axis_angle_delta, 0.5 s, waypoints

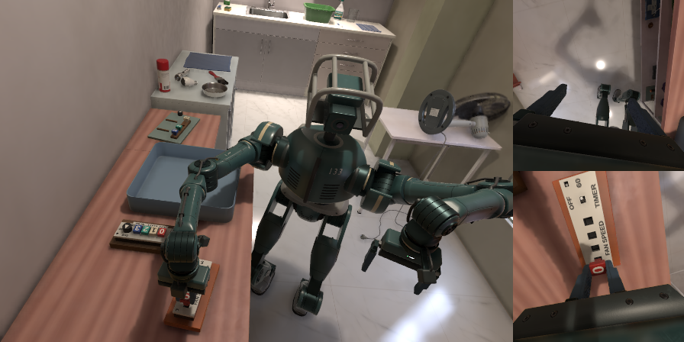R 621 -165 894, -1 0 -100, -27 96 0, 26. L 418 270 1045, 0 0 -100, 0 -100 0, 110. Base. Camera 932 85 1630, -74 -27 -62, -42 90 12

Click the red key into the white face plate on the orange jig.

right position: 0.0 0.0 -1.0; rotation: 0.14 -0.99 -0.02 0.5; gripper: 1.6
left position: 0.0 0.0 0.0
base: 0.0 0.0 0.0
